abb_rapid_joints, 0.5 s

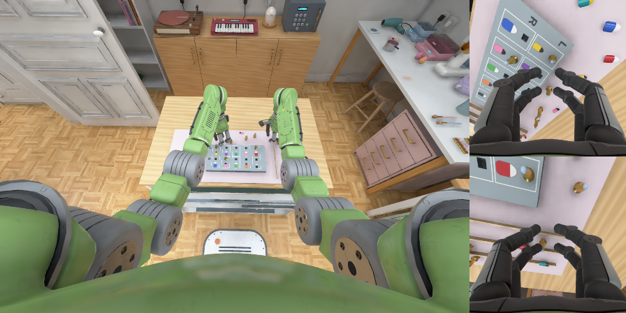R joints -1 27 20 54 136 124 124, 617 -186 73, 1 0 -100, 97 23 1, 20, tips 18 -18 147, 18 18 147, -18 18 146, -18 -18 146. L joints -12 21 42 34 138 127 1, 582 80 89, -9 -2 -100, 83 55 -9, 21, tips 18 18 146, 18 -18 147, -18 -18 146, -18 18 147. Torso joints 777. Base. Camera 101 1 785, 48 1 -88, 2 -100 0
T_ROB_R: MoveAbsJ [-1.4,27.2,19.9,53.7,136.3,124.3,124.5], vmax, fine, tool0;
T_ROB_R: g_MoveTo 19.9;
T_ROB_R: Set_thumb [18.4,-18.0,146.7];
T_ROB_R: Set_index [18.4,17.8,146.6];
T_ROB_R: Set_middle [-18.4,18.1,146.3];
T_ROB_R: Set_ring [-18.4,-18.0,146.3];
T_ROB_L: MoveAbsJ [-12.1,20.7,42.3,33.8,137.6,126.6,1.2], vmax, fine, tool0;
T_ROB_L: g_MoveTo 20.8;
T_ROB_L: Set_thumb [18.4,18.5,146.3];
T_ROB_L: Set_index [18.4,-18.3,146.7];
T_ROB_L: Set_middle [-18.4,-17.7,146.4];
T_ROB_L: Set_ring [-18.4,17.8,146.5];
Set_torso [776.7];
Set_base [0.0,0.0,0.0];

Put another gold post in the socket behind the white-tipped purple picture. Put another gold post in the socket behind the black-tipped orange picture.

T_ROB_R: MoveAbsJ [1.1,28.7,17.2,54.9,135.7,125.6,133.6], vmax, fine, tool0;
T_ROB_R: g_MoveTo 19.8;
T_ROB_R: Set_thumb [18.4,-17.8,146.9];
T_ROB_R: Set_index [18.4,18.0,146.6];
T_ROB_R: Set_middle [-18.4,18.2,146.3];
T_ROB_R: Set_ring [-18.4,-18.4,146.4];
T_ROB_L: MoveAbsJ [-14.1,26.2,43.1,23.0,142.6,116.6,-42.5], vmax, fine, tool0;
T_ROB_L: g_MoveTo 20.9;
T_ROB_L: Set_thumb [18.4,18.6,146.3];
T_ROB_L: Set_index [18.4,-17.6,146.6];
T_ROB_L: Set_middle [-18.4,-17.4,146.1];
T_ROB_L: Set_ring [-18.4,18.4,146.4];
Set_base [0.0,0.2,0.0];
